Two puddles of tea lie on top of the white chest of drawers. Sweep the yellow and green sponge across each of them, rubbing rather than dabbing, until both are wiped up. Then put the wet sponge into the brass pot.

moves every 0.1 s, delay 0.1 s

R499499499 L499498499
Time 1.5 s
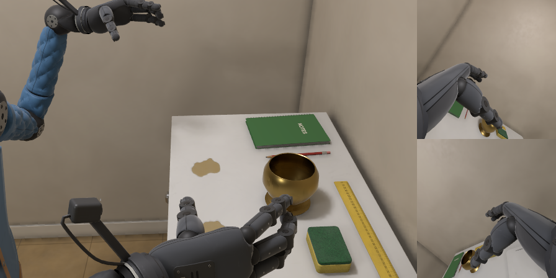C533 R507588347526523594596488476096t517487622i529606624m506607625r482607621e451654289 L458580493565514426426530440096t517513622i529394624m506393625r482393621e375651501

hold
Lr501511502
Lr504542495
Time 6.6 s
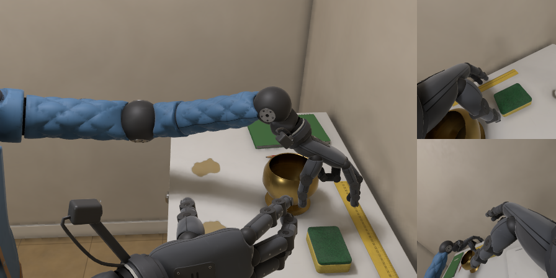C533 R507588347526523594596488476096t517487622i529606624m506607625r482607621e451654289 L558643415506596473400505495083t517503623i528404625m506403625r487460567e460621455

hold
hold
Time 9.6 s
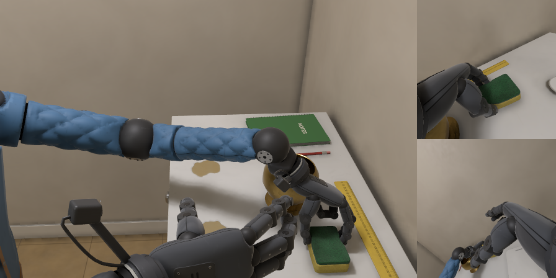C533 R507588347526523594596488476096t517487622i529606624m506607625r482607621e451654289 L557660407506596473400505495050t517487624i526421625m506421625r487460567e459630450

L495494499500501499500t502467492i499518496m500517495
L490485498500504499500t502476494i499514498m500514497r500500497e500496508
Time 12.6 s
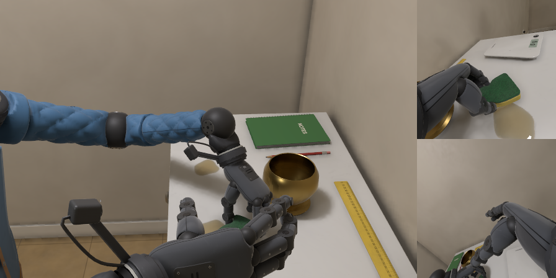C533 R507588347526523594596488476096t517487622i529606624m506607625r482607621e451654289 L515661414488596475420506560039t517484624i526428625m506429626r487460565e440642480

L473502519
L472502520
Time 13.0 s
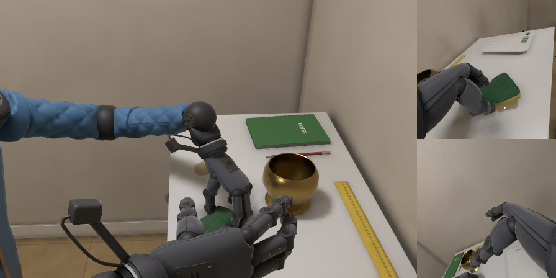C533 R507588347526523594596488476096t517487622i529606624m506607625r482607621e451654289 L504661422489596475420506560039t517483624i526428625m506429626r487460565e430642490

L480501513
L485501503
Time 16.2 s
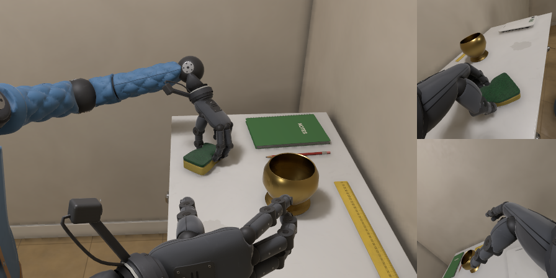C533 R507588347526523594596488476096t517487622i529606624m506607625r482607621e451654289 L498661483488596475420506560039t517484624i526428625m506429626r487460565e411632506

L487501488
L496500485
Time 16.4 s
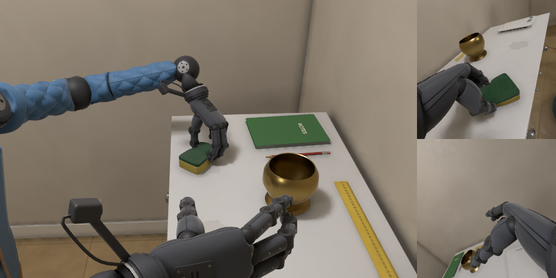C533 R507588347526523594596488476096t517487622i529606624m506607625r482607621e451654289 L495661481488596475420506560039t516484624i526428625m506429626r487460565e409631507

L507500485
L515500484
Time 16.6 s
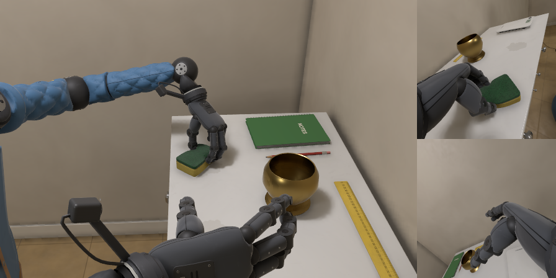C533 R506588347526523594596488476096t517487622i529606624m506607625r482607621e451654289 L497661479488596475420505560039t516485624i526429625m506430626r487460565e410632506

L518500483
L517500484
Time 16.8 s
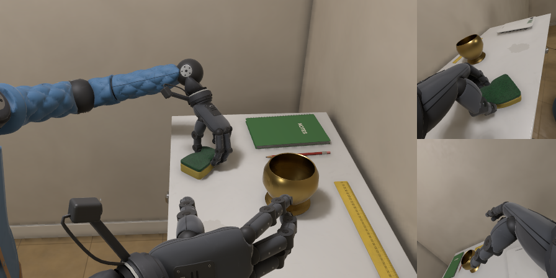C533 R507588347526523594596488476096t517487622i529606624m506607625r482607621e451654289 L501661476488596475420505560039t517485624i526429625m506430625r487460565e415634504

L514500486
L507500491
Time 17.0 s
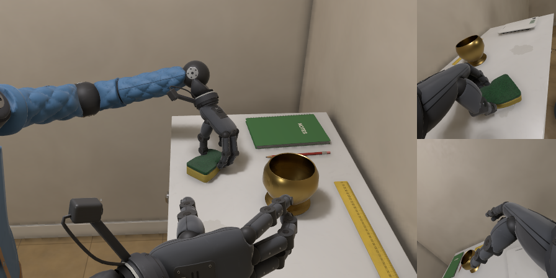C533 R507588347526523594596488476096t517487622i529606624m506607625r482607621e451654289 L503661474488596475420505560039t517485624i526429625m506430625r487460565e417634503

hold
hold
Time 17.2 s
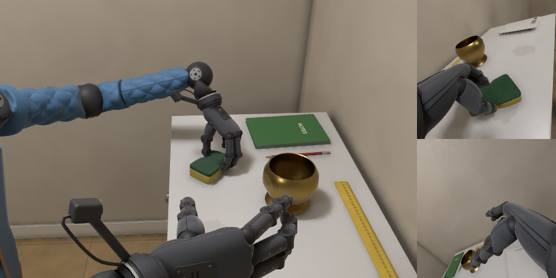C533 R507588347526523594596488476096t517487622i529606624m506607625r482607621e451654289 L505661473487596475420505560039t517485624i526429625m506430625r487460565e419634502

L499488497502500498500
L501475496505500496500
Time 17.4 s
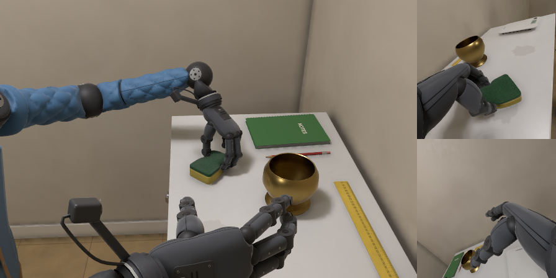C533 R507588347526523594596488476096t517487622i529606624m506607625r482607621e451654289 L505661473488596476420505560039t517485624i526429625m506430625r487460565e419634502

L506465493509501492500
L512460489512501490500
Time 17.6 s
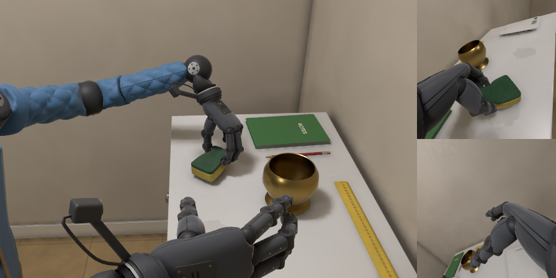C533 R507588347526523594596488476096t517487622i529606624m506607625r482607621e451654289 L506653471494598483421506561039t517485624i526429625m506430626r487460565e420631503

L517460485513501489500
L520463483514501488500
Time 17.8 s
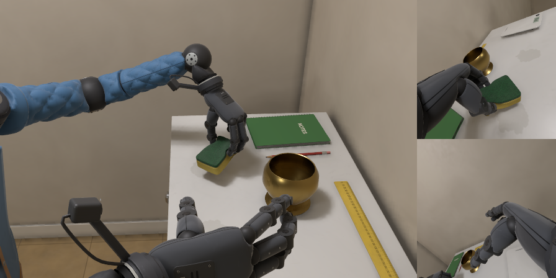C533 R507588347526523594596488476096t517487622i529606624m506607625r482607621e451654289 L510644469502600492422506562039t517485624i526429625m506430626r487460565e424629501

L522465483515502488500
L522465483515502488500
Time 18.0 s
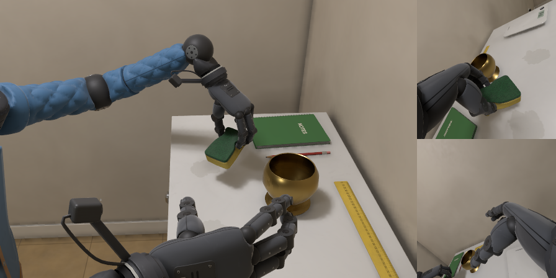C533 R507588347526523594596488476096t517487622i529606624m506607625r482607621e451654289 L516637466511599504423506564039t517485624i526429625m506430626r487460565e429626499

L522465483515501488500
L522466483515501488500
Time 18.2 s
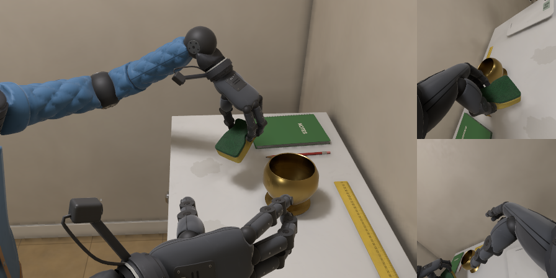C533 R507588347526523594596488476096t517487622i529606624m506607625r482607621e451654289 L520632463517598512424506565039t517485624i526429625m506430626r487460565e431624498

L524470482515502488500
L527476481514502488500
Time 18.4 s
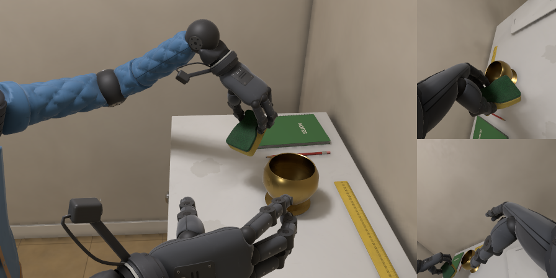C533 R507588347526523594596488476096t517487622i529606624m506607625r482607621e451654289 L527623459528593525426505567039t517485624i526429625m506430626r487460565e439620492

L530484480514501488500
L532491479514501488500
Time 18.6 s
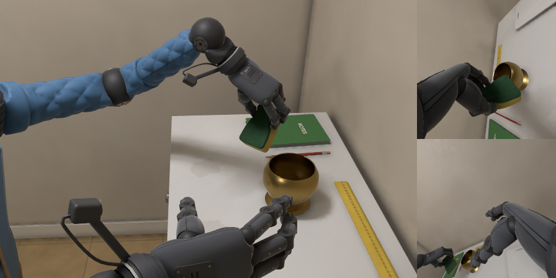C533 R507588347526523594596488476096t517487622i529606624m506607625r482607621e451654289 L534619455536587534427504568039t517485624i526429625m506430626r487460565e444618488

L531497480512502489500
L528501482510501491500
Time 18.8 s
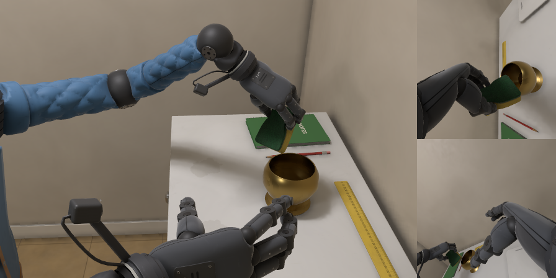C533 R507588347526523594596488476096t517487622i529606624m506607625r482607621e451654289 L541618451543580542428503569039t517485624i526429625m506430626r487460565e448617483

L522501485508501493500
L517501488507501494500
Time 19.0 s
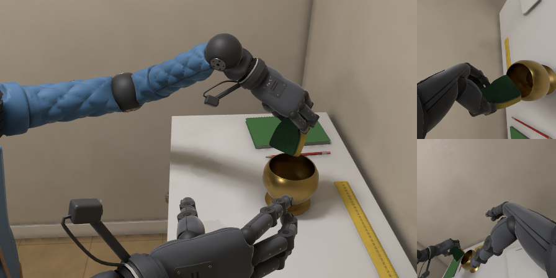C533 R507588347526523594596488476096t517487622i529606624m506607625r482607621e451654289 L546619448547576545428503569039t517485624i526429625m506430626r487460565e449617481

L509501494
hold
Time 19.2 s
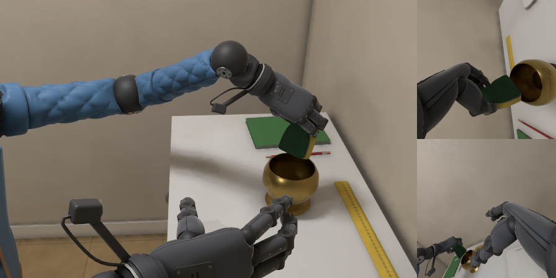C533 R507588347526523594596488476096t517487622i529606624m506607625r482607621e451654289 L550619446550572549428502570039t517485624i526429625m506430626r487460565e452617477

hold
hold
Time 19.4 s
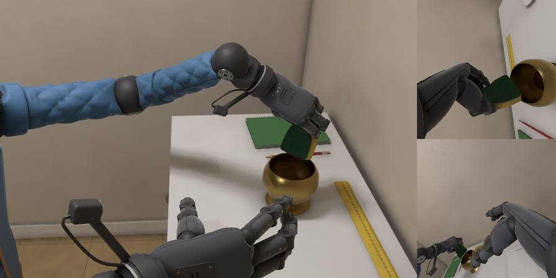C533 R507588347526523594596488476096t517487622i529606624m506607625r482607621e451654289 L550619446550572549429502570039t517485624i526429625m506430626r487460565e452617477

hold
L497506498
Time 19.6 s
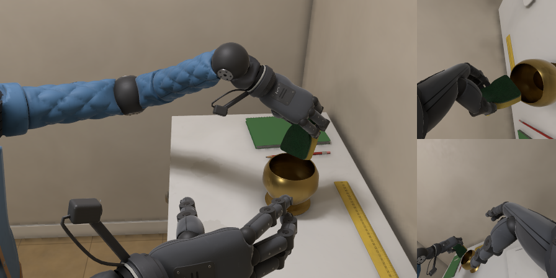C533 R507588347526523594596488476096t517487622i529606624m506607625r482607621e451654289 L550619446550572549429502570039t517485624i526429625m506430626r487460565e452617477

L495514496e497507503
L493520494
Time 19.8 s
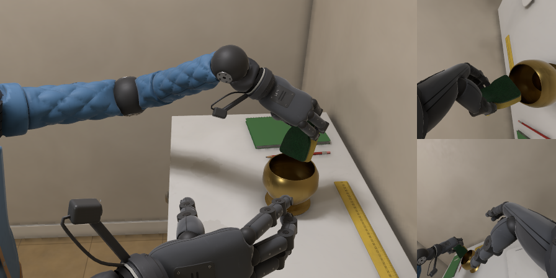C533 R507588347526523594596488476096t517487622i529606624m506607625r482607621e451654289 L549623445550572548429502570039t517485624i526429625m506430626r487460565e451619478

L493522494
L493522494
